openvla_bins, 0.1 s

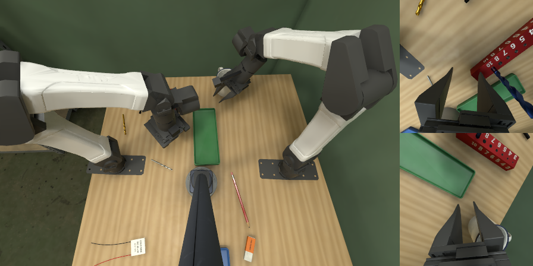R 68 -131 662, -42 40 82, -65 -76 5, 30. L -134 -31 635, -6 35 93, 75 -60 27, 56. Camera 623, 0 -42 -91

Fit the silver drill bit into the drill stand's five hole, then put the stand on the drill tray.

128 128 128 128 128 128 100 133 124 130 135 135 154 190
